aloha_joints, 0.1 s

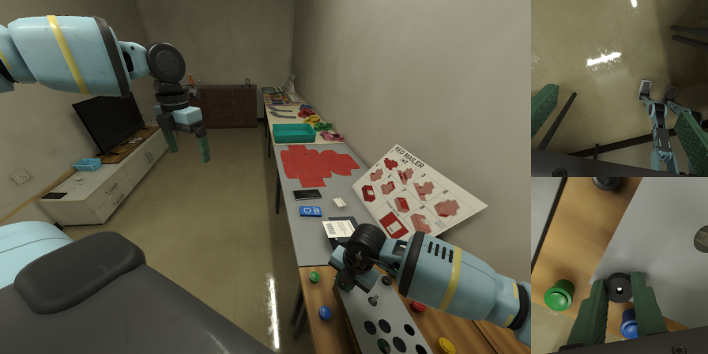R joints 89 20 -99 90 -105 76 91, 450 -61 69, -1 0 -100, -31 -95 0, 23. L joints -6 125 25 99 122 -85 22, 419 424 414, 0 0 -100, 0 -100 0, 110. Torso joints 489. Base. Camera 128 39 648, 72 37 -59, 45 -89 0
[-0.107, 2.186, 0.436, 1.737, 2.133, -1.485, 0.387, 1.00, 1.545, 0.343, -1.724, 1.566, -1.831, 1.332, 1.589, 0.20, 0.489, 0.000, 0.000, 0.000]

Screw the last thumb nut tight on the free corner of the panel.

[-0.107, 2.185, 0.436, 1.736, 2.133, -1.485, 0.387, 1.00, 1.532, 0.342, -1.705, 1.561, -1.842, 1.343, 1.966, 0.16, 0.489, 0.000, 0.000, 0.000]
